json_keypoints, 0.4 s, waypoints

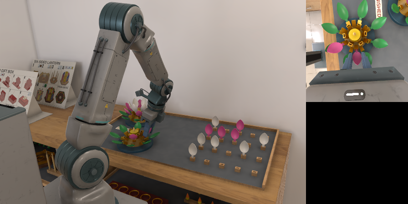R 481 63 80, 1 34 -94, 100 2 1, 26. Base. Camera -364 -496 568, 80 50 -33, 51 -86 -5
{"arm": {"points": [479.8, 22.4, 193.2, 457.4, 62.6, 79.9, 503.8, 63.7, 80.6]}, "base": [0.0, 0.0, 0.000]}

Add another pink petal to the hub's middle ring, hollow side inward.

{"arm": {"points": [480.0, 24.0, 191.0, 451.1, 64.1, 77.6, 510.6, 65.5, 78.6]}}
